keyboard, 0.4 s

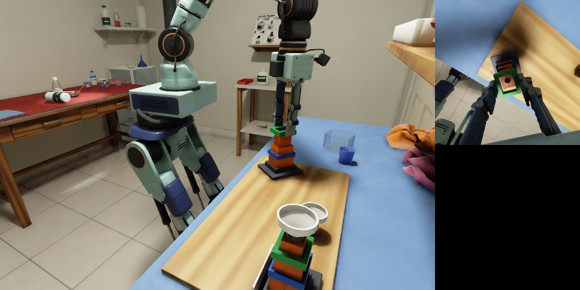R 176 217 640, -2 100 -1, 34 0 -94, 44. Camera 369, -1 39 92, 100 2 0

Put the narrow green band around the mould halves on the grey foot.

> d1 f9 q1 x10
